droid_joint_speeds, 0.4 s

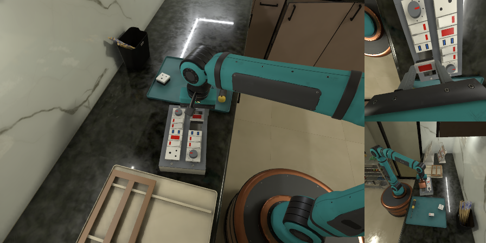R joints 31 -7 110 0 77 61, 501 -266 116, -1 0 -100, 100 -4 -1, 49. Base. Camera 513 157 692, 6 -57 -82, -100 -6 -3

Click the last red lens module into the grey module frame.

[-0.02, 0.00, 0.04, 0.00, -0.04, 0.02, 0.65, 0.000, 0.000, 0.000]
